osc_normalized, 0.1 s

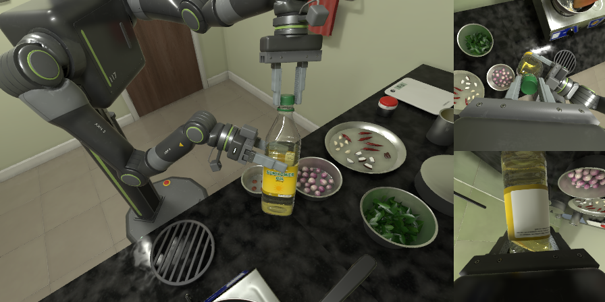R 640 -240 225, 94 -15 -30, 0 90 -44, 74. L 645 -184 357, 1 -41 -91, -93 -34 15, 35. Camera 643 -629 664, -22 66 -72, 97 20 -12

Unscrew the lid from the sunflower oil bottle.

[0.000, 0.000, 0.000, 0.000, 0.000, 0.000, -0.17, 0.006, -0.003, 0.000, 0.011, 0.016, 0.032, 0.50]
